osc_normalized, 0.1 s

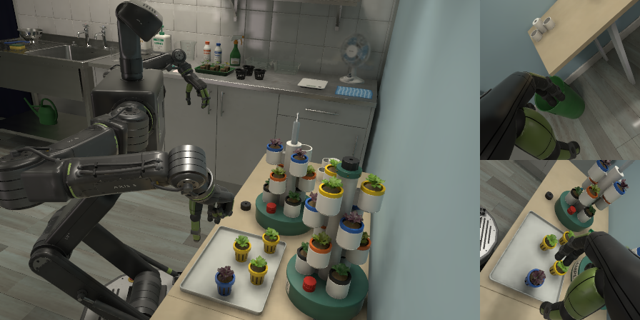R 232 -440 240, -1 -2 -100, 49 87 -2, 62, tips 15 8 124, 24 86 125, 6 86 125, -10 40 66, -21 39 60. L 203 537 213, 0 0 -100, -86 50 0, 62, tips 15 -9 125, 24 -85 125, 6 -85 125, -10 -40 66, -21 -39 59. Base. Camera 216 -1108 734, 11 89 -44, 99 -10 6

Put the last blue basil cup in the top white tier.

[0.062, 0.045, -0.107, 0.001, 0.004, 0.019, -0.31, 0.000, 0.000, 0.000, 0.000, 0.000, 0.000, 0.000, 0.000, 0.000, 0.000, 0.000, 0.000, 0.000, 0.000, 0.000, 0.002, -0.001, 0.000, 0.000, 0.000, 0.000, -0.29, 0.000, 0.000, 0.000, 0.000, 0.000, 0.000, 0.000, 0.000, 0.000, 0.000, 0.000, 0.000, 0.000, 0.000, 0.000, 0.000, 0.000, 0.000]
